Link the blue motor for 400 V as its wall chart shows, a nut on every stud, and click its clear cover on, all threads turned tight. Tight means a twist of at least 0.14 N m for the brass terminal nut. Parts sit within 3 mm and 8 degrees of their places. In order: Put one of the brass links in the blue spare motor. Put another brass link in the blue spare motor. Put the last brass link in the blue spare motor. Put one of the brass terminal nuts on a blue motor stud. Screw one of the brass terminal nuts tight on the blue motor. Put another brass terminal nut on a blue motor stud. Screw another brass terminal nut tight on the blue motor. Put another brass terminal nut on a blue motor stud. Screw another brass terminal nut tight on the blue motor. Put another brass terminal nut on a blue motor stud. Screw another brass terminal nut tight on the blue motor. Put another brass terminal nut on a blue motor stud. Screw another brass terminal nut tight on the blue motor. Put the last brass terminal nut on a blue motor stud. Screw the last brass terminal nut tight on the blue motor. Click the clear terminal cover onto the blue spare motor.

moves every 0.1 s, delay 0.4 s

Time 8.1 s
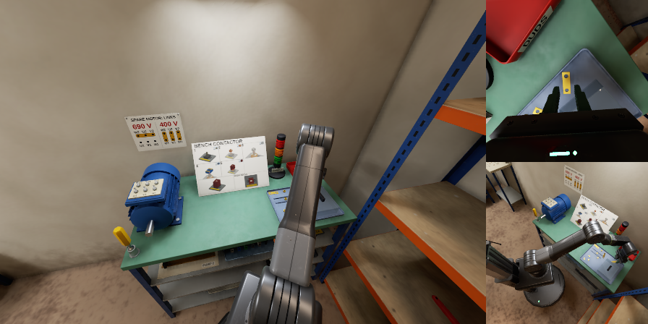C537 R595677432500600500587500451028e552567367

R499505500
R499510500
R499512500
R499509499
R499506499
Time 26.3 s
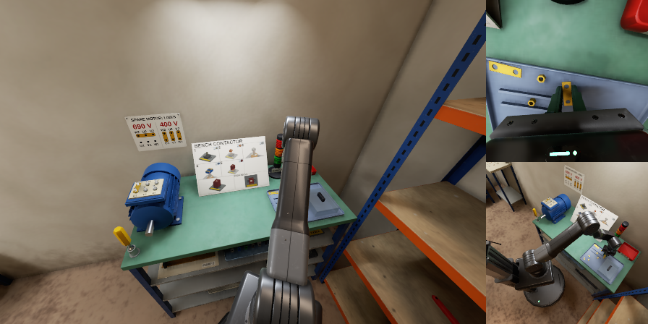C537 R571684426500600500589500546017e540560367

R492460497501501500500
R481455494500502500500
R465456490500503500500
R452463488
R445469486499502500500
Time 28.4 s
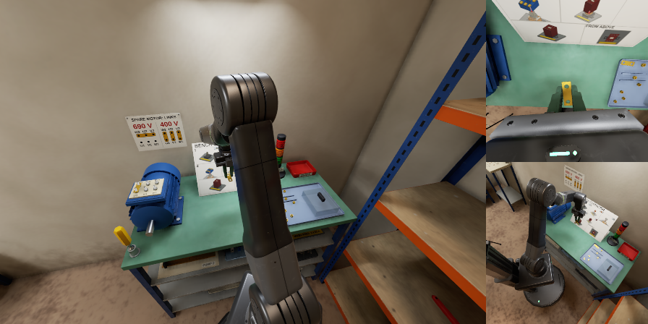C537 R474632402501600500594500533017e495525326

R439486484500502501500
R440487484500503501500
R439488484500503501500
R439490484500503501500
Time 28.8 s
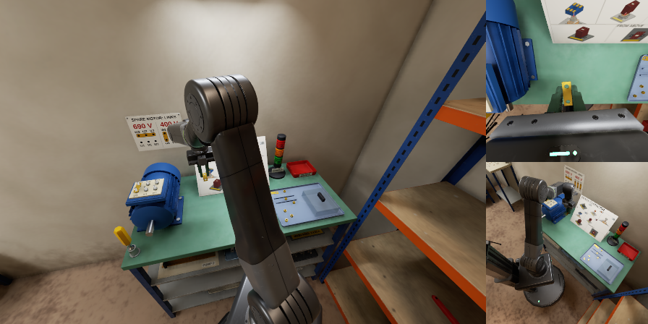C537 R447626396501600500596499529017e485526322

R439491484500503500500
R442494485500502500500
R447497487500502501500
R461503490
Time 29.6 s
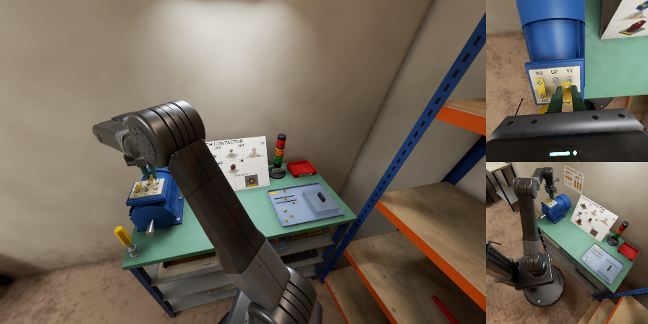C537 R400620384501600500598499522017e464536320

hold
hold
hold
R502499500
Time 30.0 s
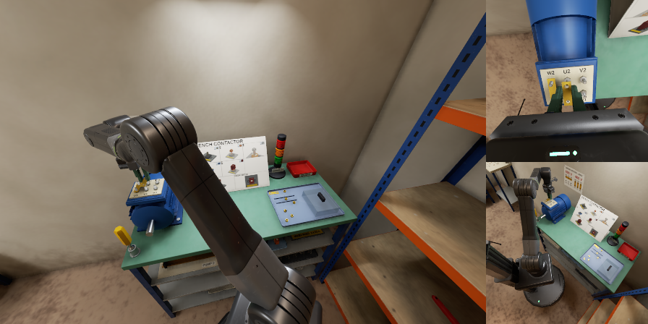C537 R395622383500600500598500522017e460539320

hold
R502499500
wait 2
R501504499500501500500
R501508499
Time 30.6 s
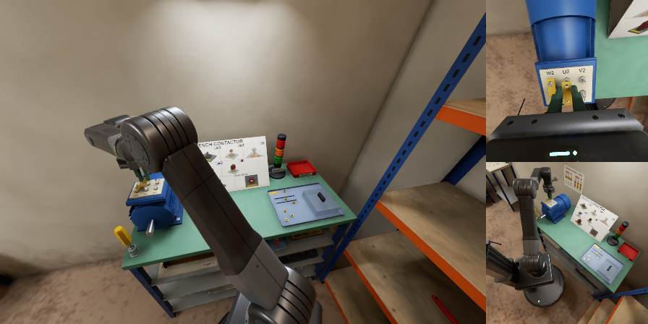C537 R396622383500600500598500522017e460539320

R501510499
R501509500
R501509500
R501509500
R501506499
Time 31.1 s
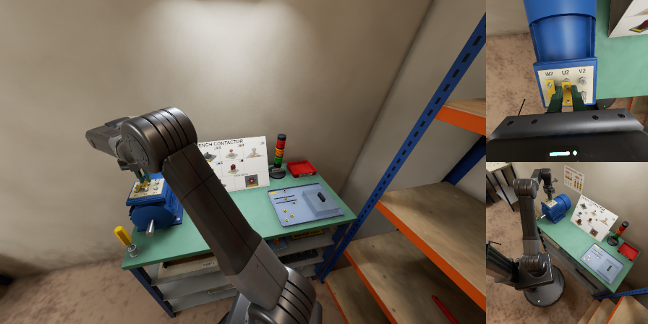C537 R396625383500600500598500521017e459539320

hold
hold
R501499500500500500510
R501499500500500500509
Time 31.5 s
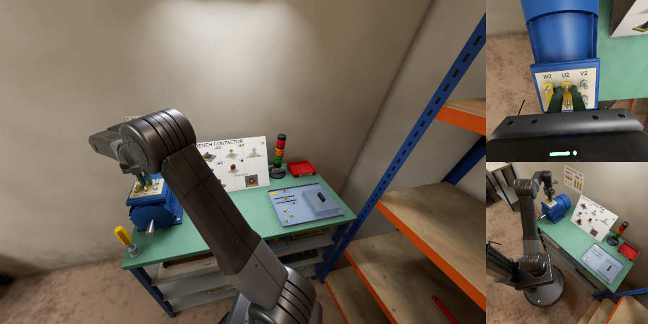C537 R396628383500600500598500521017e459540321

hold
hold
hold
hold
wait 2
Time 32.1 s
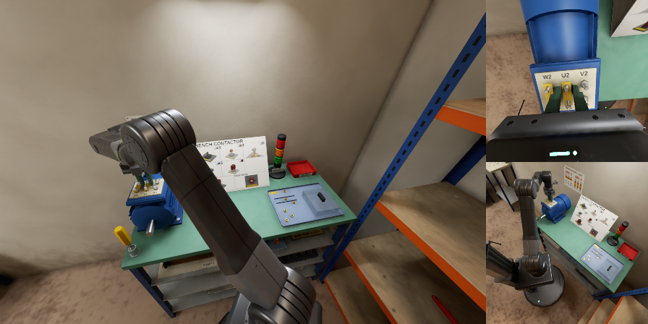C537 R396628383500600500598500521026e459540321

R502488499
R506479501500501500495
R524481506500505500500
R543491512500510500500
R556501515500513500500
R560508517500515500500
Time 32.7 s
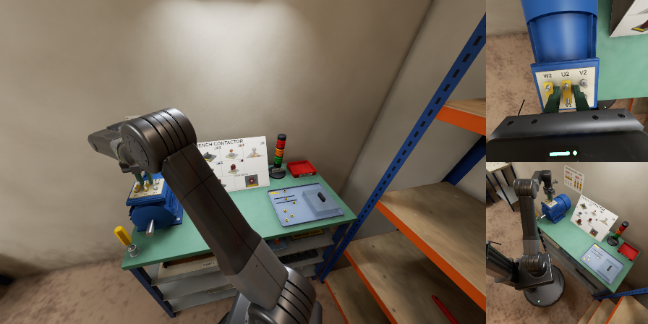C537 R397624383500600500598500520026e460539320

R561512517500516500500
R561513516500516500500
R560514516500517499500
R560515516500518499500
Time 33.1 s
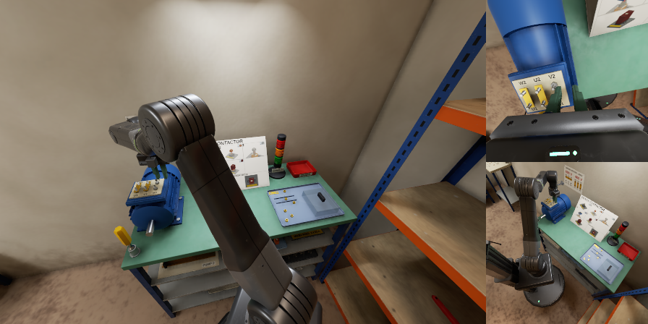C537 R418623390500600500600500503021e472532321

R559516517500518500500
R559517516500519500500
R559518516500519499500
R559519516500519499500
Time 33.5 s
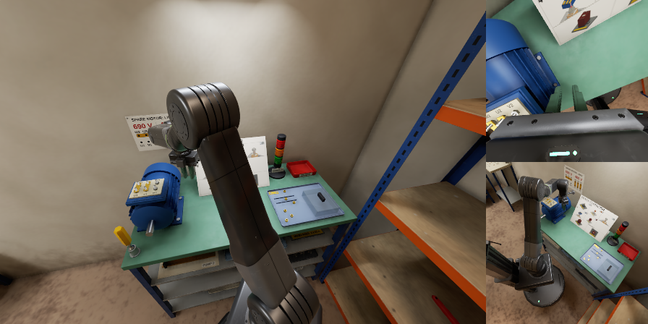C537 R440629396500600500598500481021e480529323

R559519516501520500500
R559520515501520500500
R558520515500519499500
R557521516500519499500
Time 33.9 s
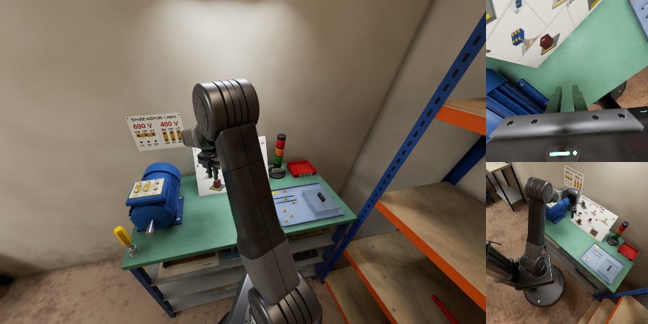C537 R468638404500600499587500451021e491528330

R557523516500519499500
R557524515501519500500
R556525515501519500500
R555525514500518500500
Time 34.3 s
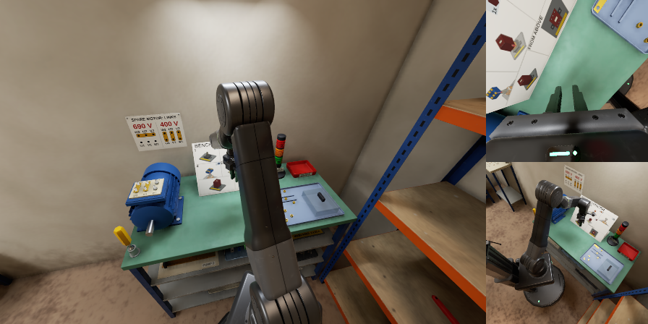C537 R493647411500600499569500428021e500531339

R554528514500517499500
R553530514501517499500
R548532513501515499500
R541533510500512500500
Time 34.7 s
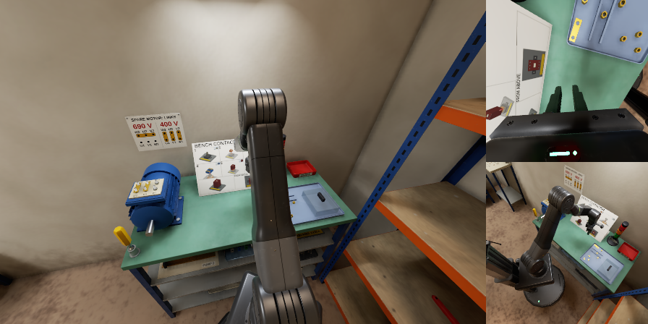C537 R514657417499600500549500413021e507536347

R527529506500508500500
R514522503501505500500
R505511500
R501503500
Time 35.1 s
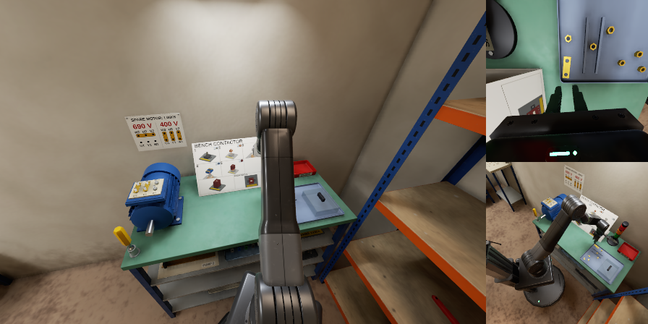C537 R538672424500600499525499403021e520548361

hold
hold
hold
hold
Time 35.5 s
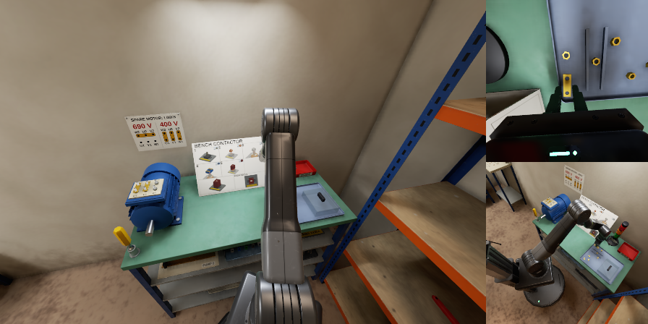C537 R541679425500600500521500402021e523552364

R499499498
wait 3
R500499499500500500479
hold
hold
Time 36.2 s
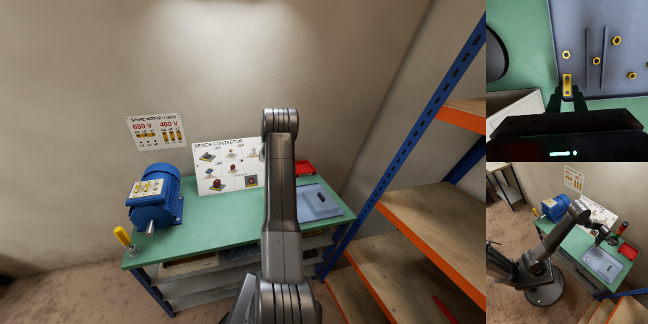C537 R541679425500600500521500402021e522552364

R501499499
hold
hold
R500502499
R500507499
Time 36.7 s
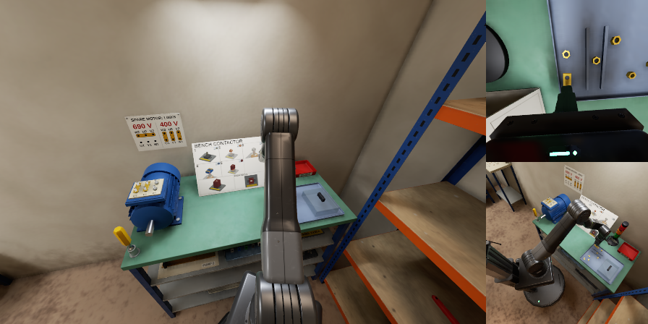C537 R541678425500600500521500402000e522552364

R500511499
R500511499
R500507499
R500503499
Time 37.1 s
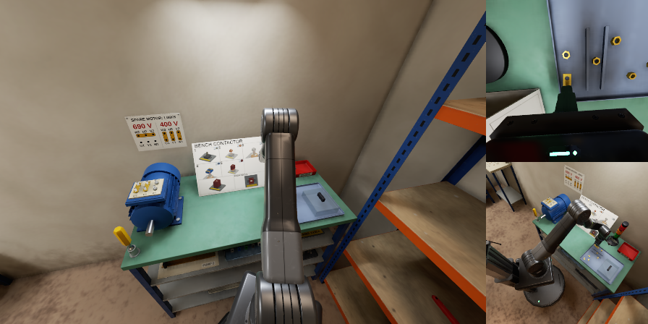C537 R541680425500600500521500402000e522553365

R501501497
R501500495
R502500493
R502500492
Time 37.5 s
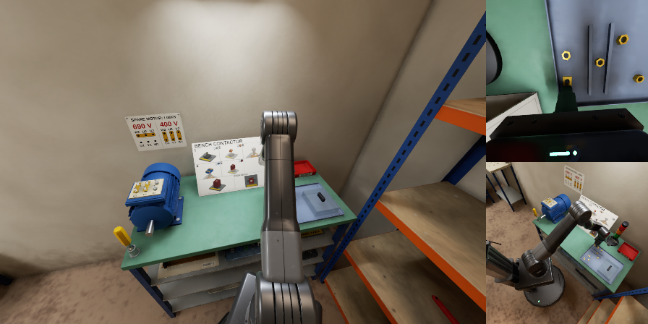C537 R541683425500600500521500402000e522555366

R502500491
R501500492
R501500494
hold
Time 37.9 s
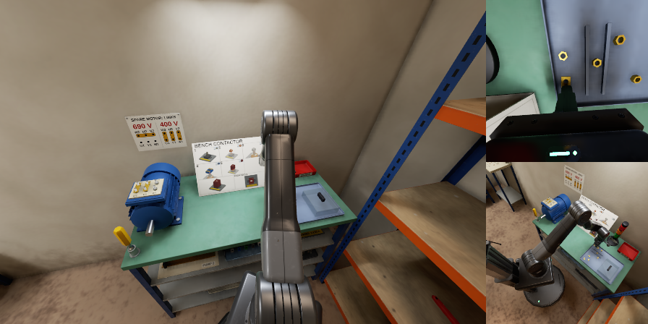C537 R542683423500600500521500402000e523554365

R501498498
R500493498
R500488500500500500524
R499485501
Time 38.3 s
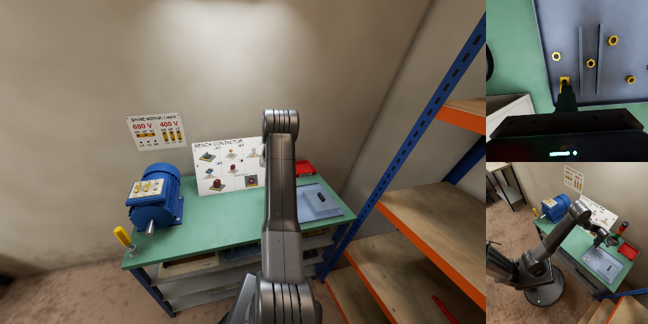C537 R542683421500600500521500402000e523553365

R500487502
R500493501
hold
hold
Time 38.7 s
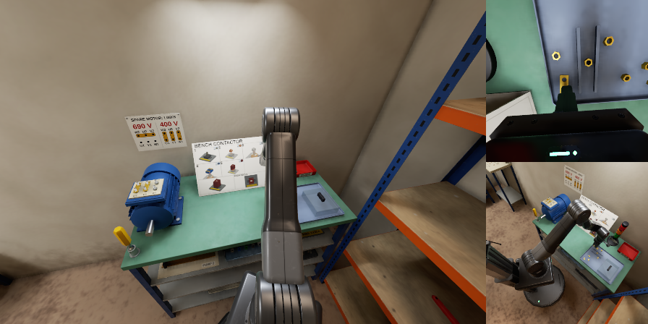C537 R542680421500600500521500402001e523552364

hold
hold
R502501500500506500500
R503504500500511500500
R502507500500509500500
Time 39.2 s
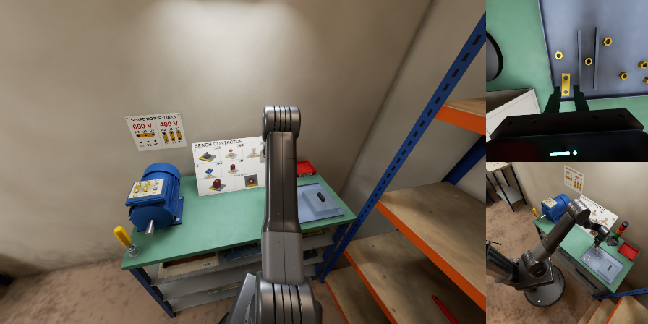C537 R542678421500600500521500402024e523550362

R501509500
R500510499
R500509499
R500505499
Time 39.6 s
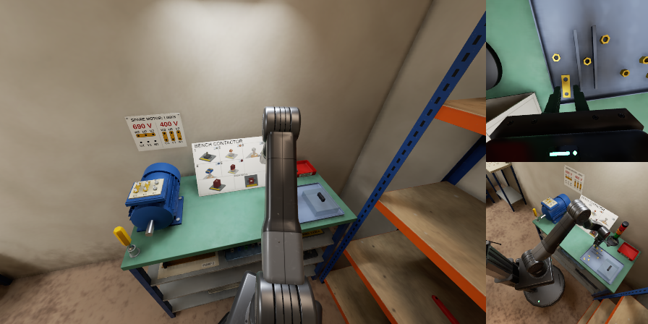C537 R542680422500600500511500401024e523552363

R500502499
hold
hold
R501499499500500500484
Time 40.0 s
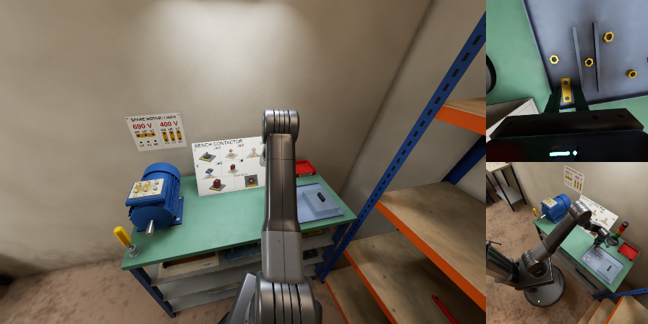C537 R542684422500600499510499401024e523554365

hold
hold
hold
hold
hold
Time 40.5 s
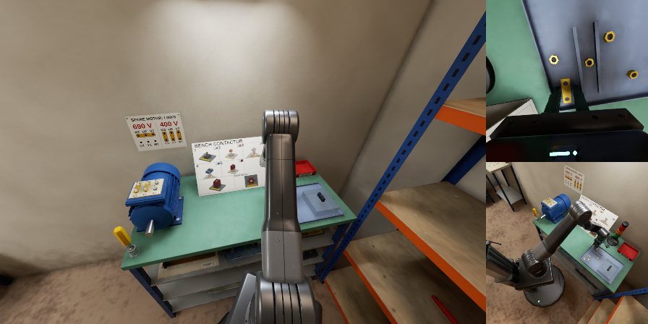C537 R543684422500600499510499401024e523554365

R500488499
R499475499
R493461497501497500500
R485454494500494500500
R470454491500489500500
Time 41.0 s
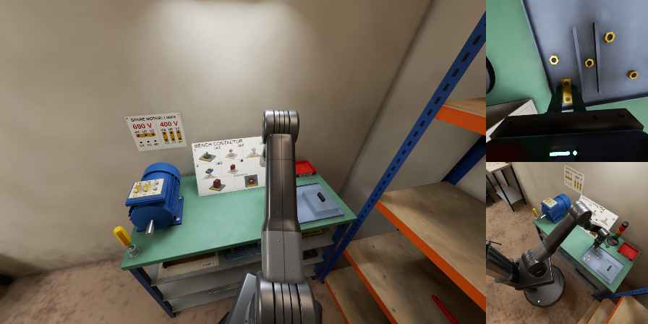C537 R543682422500600499510499401017e523553364

R458459488500485500500
R450465485500483500500
R448469484499482500500
R447472484499481500500
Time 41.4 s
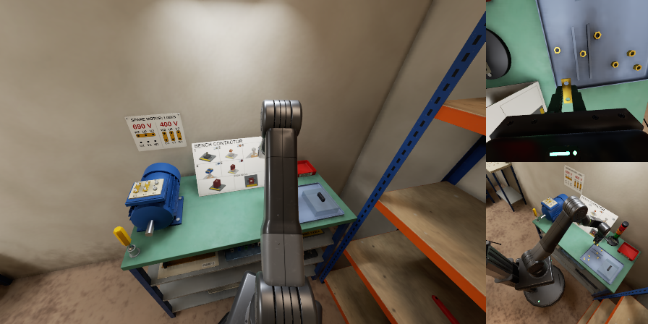C537 R538667420500600500516500401017e521545358

R446473484500480500500
R446475484500479501500
R445476484500479501500
R445477484500479501500
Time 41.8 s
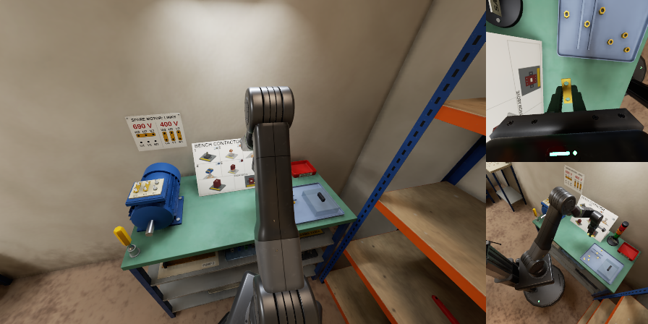C537 R514651414501600500545500410017e508533343

R444477483500479500500
R444479483499478500500
R444479483500478501500
R444480483500479501500
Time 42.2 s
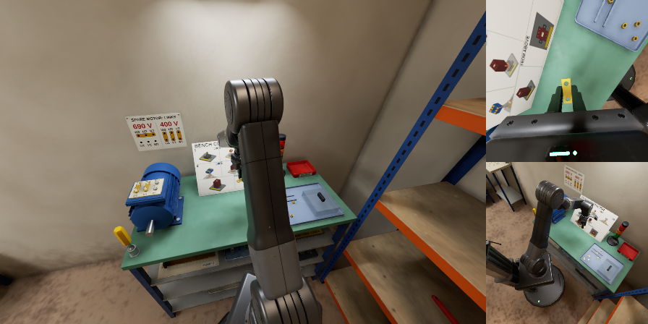C537 R490641407500600500570500429017e500527333

R444481483500479500500
R443482483500479500500
R443483483500480501500
R443484483499480501500
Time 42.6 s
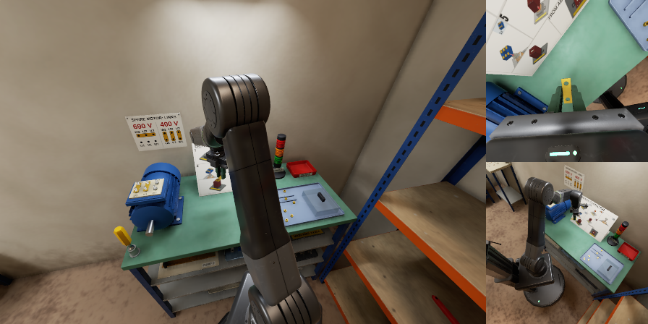C537 R465632400500600500589500455017e492525325

R443485483499481501500
R442487483500482500500
R443488483500483500500
R445491484500484501500
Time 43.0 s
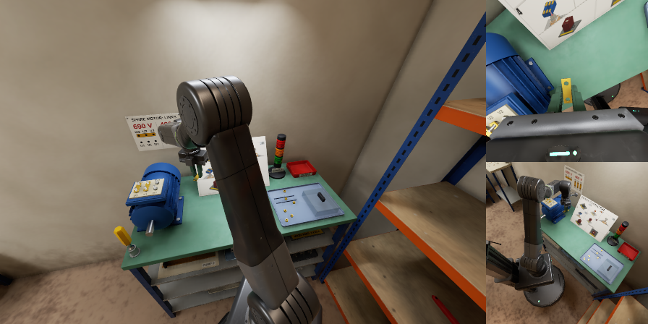C537 R444625394501600500598500480017e485526322

R451495485500486501500
R464502489500490501500
R478507493500494501500
R491505497500497501500
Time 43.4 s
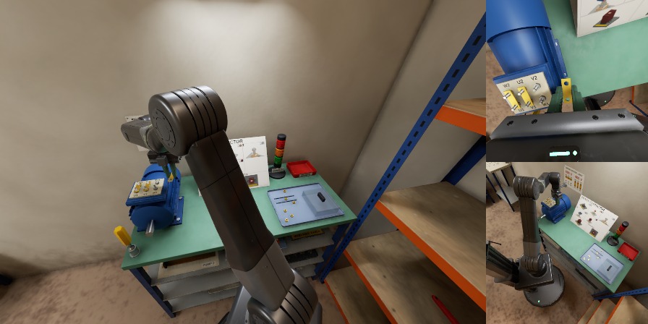C537 R416620386501600500600499510017e472531319

R498501499500499500500
R501499500
hold
hold
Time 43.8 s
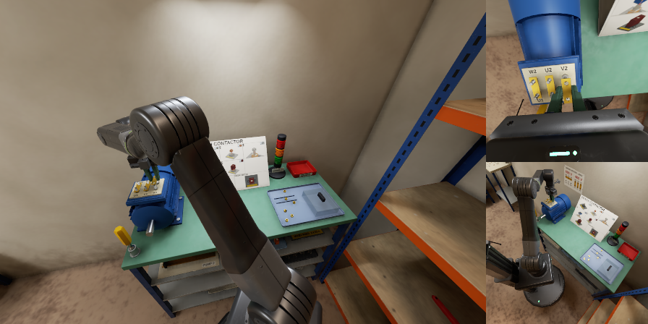C537 R405622383500600500598500520017e466534319

hold
R502499500
hold
R502499500
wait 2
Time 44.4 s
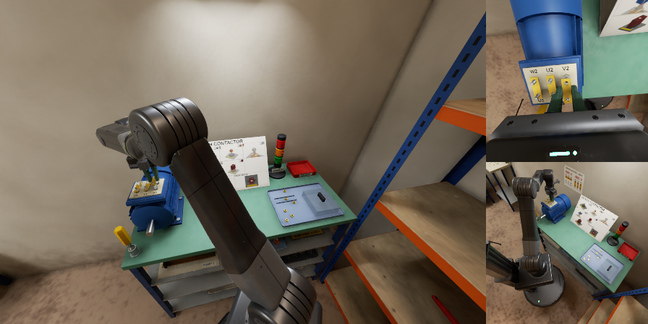C537 R405622383500600500598500521017e465534319

hold
R501504499
R500508499
R500510500
R501510500
R502510499
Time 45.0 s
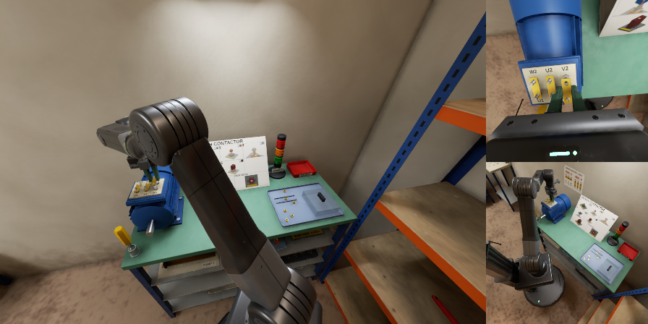C537 R405622383500600500598500521017e465534319

R501508499
R501505499
hold
hold
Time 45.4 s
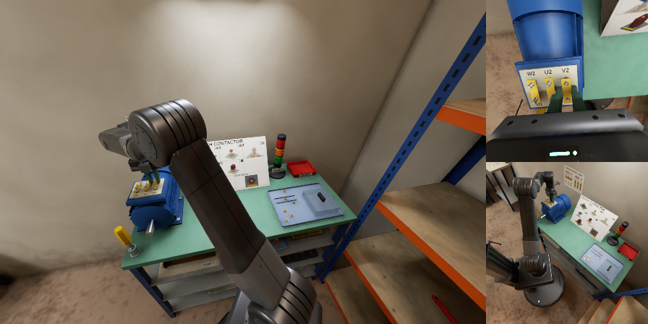C537 R405626383500600500598500521017e464535320

hold
R501500500500500500510
R501500500500500500509
hold
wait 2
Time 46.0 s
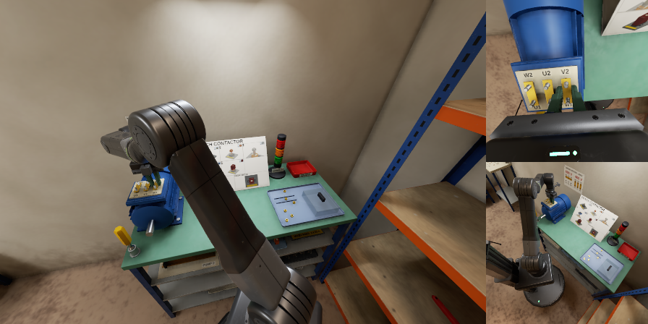C536 R405628383500600500598500521017e464536320

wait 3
R501487499
R506477499500499500495
R525480500
R546491501500500500500
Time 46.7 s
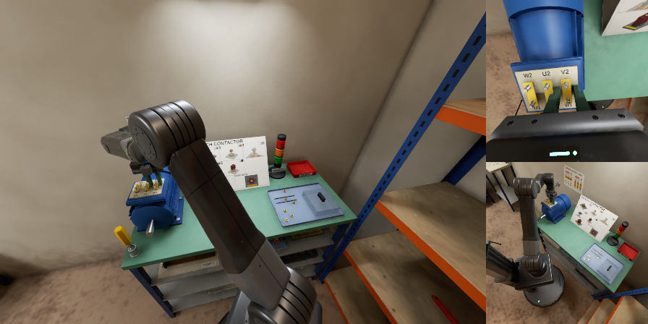C537 R405628383500600500598500521026e464536320

R559501500500501500500
R563508500500501500500
R564512500500501500500
R564513500500501500500
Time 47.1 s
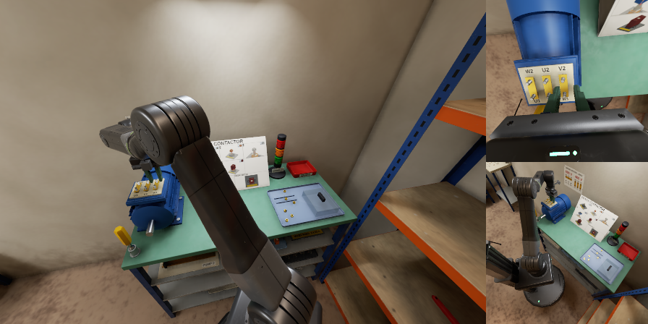C536 R412622384500600500598500521021e472530318

R563514500500502500500
R563515500500502499500
R563516500500502499500
R562517500500502499500
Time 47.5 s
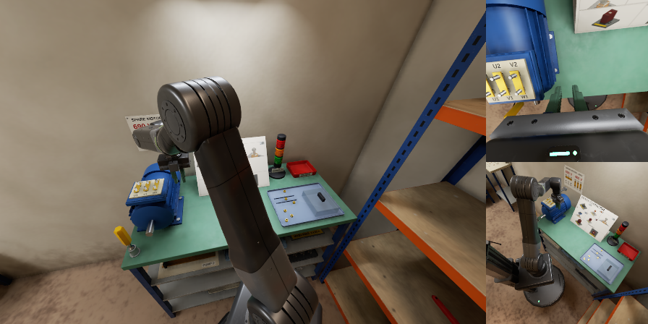C537 R438626384500600500598500520021e485523315

R562518500500503500500
R562519500500504500500
R562519500500505499500
R562520500500505499500
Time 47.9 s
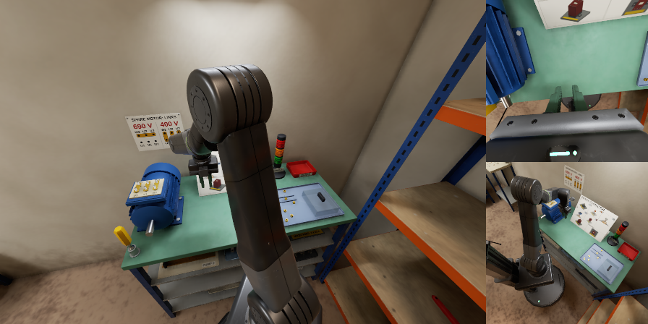C536 R462632384500600500598500518021e493520314

R561521500501505499500
R561522500501506499500
R560523500500506499500
R560524500500507500500
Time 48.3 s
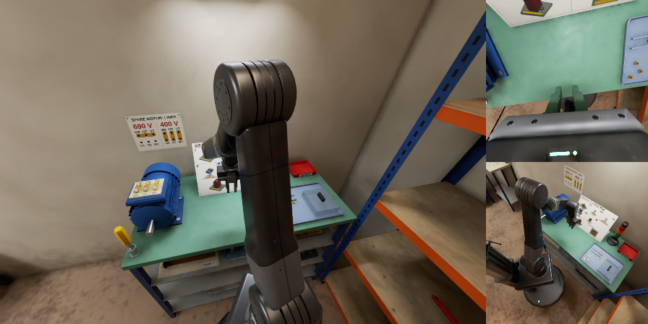C537 R491641384500600499599500511021e504520318

R560525500500507500500
R559526500500507499500
R558528501500507499500
R556531501500507499500
